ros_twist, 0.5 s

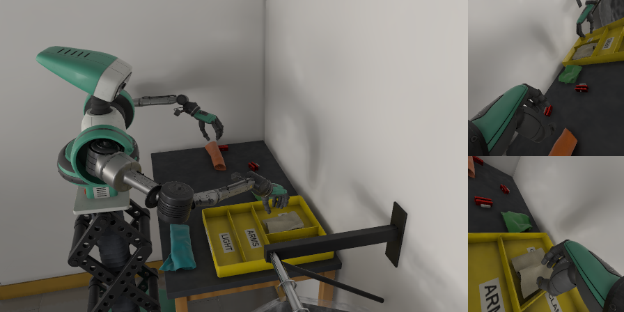R 582 -168 121, 10 8 -99, 74 66 12, 26, tips 15 26 125, 21 67 125, 4 67 125, -13 68 121, -27 70 109. L 445 356 184, 21 -14 -97, -80 54 -26, 34, tips 15 -22 124, 21 -71 125, 4 -72 125, -13 -72 122, -28 -74 109. Base. Camera 190 -1494 1069, 17 87 -47, 98 -20 -3

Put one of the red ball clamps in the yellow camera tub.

right_twist: {linear: {x: -0.005, y: 0.018, z: 0.023}, angular: {x: 0.01, y: 0.03, z: -0.46}}
right_gripper: {position: 0.027}
right_thumb: {thumb_x: 0.000, thumb_y: 0.000, thumb_z: 0.000}
right_index: {index_x: 0.000, index_y: 0.000, index_z: 0.000}
right_middle: {middle_x: 0.000, middle_y: 0.000, middle_z: 0.000}
right_ring: {ring_x: 0.000, ring_y: 0.000, ring_z: 0.000}
right_little: {little_x: 0.000, little_y: 0.000, little_z: 0.000}
left_twist: {linear: {x: 0.000, y: 0.000, z: 0.000}, angular: {x: 0.00, y: 0.00, z: 0.00}}
left_gripper: {position: 0.035}
left_thumb: {thumb_x: 0.000, thumb_y: 0.000, thumb_z: 0.000}
left_index: {index_x: 0.000, index_y: 0.000, index_z: 0.000}
left_middle: {middle_x: 0.000, middle_y: 0.000, middle_z: 0.000}
left_ring: {ring_x: 0.000, ring_y: 0.000, ring_z: 0.000}
left_little: {little_x: 0.000, little_y: 0.000, little_z: 0.000}
cmd_vel: {linear: {x: 0.000, y: 0.000}, angular: {z: 0.000}}
